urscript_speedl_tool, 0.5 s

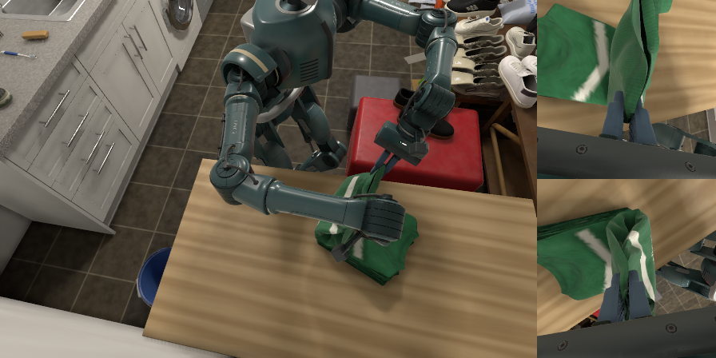R 143 694 261, -4 94 34, -84 -21 50, 8. L 221 699 395, -42 85 -32, -83 -23 51, 8. Base. Camera 1738, -7 87 48, 100 8 0

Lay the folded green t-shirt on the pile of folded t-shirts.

speedl(in_tool([0.005, -0.067, 0.018, -0.06, 0.03, 0.02]), a=5) # right
rq_move(240) # right
speedl(in_tool([-0.009, -0.067, 0.014, -0.05, 0.02, -0.03]), a=5) # left
rq_move(244) # left
set_base([0.000, 0.000, 0.000])
